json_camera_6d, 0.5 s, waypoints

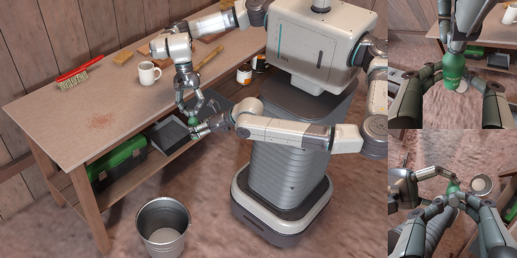R -7 -64 1294, 16 89 42, -93 -1 38, 9, tips 0 -13 145, 12 12 146, -12 14 146. L 4 -4 1322, -76 22 61, 47 -46 75, 29, tips 0 24 145, 12 -22 146, -12 -22 146. Camera 1890, -1 -72 -69
{"right": {"position": [-0.007, -0.064, 1.294], "rotation": [-0.342, 0.452, -0.824, -0.926, -0.014, 0.377], "gripper": 0.009, "thumb": [0.000, -0.013, 0.145], "index": [0.012, 0.012, 0.146], "middle": [-0.012, 0.014, 0.146]}, "left": {"position": [0.004, -0.004, 1.322], "rotation": [-0.447, -0.860, -0.246, 0.475, -0.461, 0.749], "gripper": 0.029, "thumb": [0.000, 0.024, 0.145], "index": [0.012, -0.022, 0.146], "middle": [-0.012, -0.022, 0.146]}}

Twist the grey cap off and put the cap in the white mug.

{"right": {"position": [-0.007, -0.070, 1.295], "rotation": [0.621, 0.243, -0.745, -0.767, 0.385, -0.514], "gripper": 0.000, "thumb": [0.000, 0.014, 0.130], "index": [0.012, -0.008, 0.137], "middle": [-0.012, -0.010, 0.134]}, "left": {"position": [0.004, -0.004, 1.322], "rotation": [-0.447, -0.860, -0.245, 0.476, -0.460, 0.749], "gripper": 0.014, "thumb": [0.000, -0.006, 0.131], "index": [0.012, 0.001, 0.137], "middle": [-0.012, 0.000, 0.137]}}
